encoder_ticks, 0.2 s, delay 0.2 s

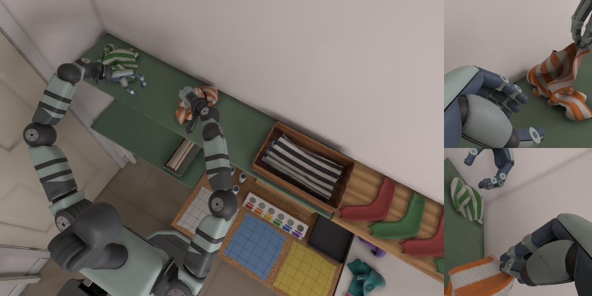R joints 119 2 74 51 16 -29 -78, 632 153 599, 35 43 -83, 20 83 52, 0, tips 13 36 104, 18 41 105, 3 40 105, -11 39 102. L joints 134 54 64 60 55 -50 -60, 575 327 593, -2 -63 -78, -96 21 -15, 30, tips 12 -18 104, 18 -61 105, 3 -61 105, -11 -61 102. Torso joints 839. Base. Camera 166 -237 1431, 39 17 -91, 50 -86 6
3398,2071,2885,2625,2229,1715,1165,0,13,36,104,18,41,105,3,40,105,-11,39,102,3576,2661,2777,2732,2676,1476,1361,30,12,-18,104,18,-61,105,3,-61,105,-11,-61,102,839,0,0,2048

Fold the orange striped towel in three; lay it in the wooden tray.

3448,2007,2897,2503,2336,1641,1305,0,17,66,87,15,21,94,4,30,99,-11,39,102,3565,2654,2785,2683,2711,1450,1347,30,12,-18,104,18,-61,105,3,-61,105,-11,-61,102,838,0,0,2048
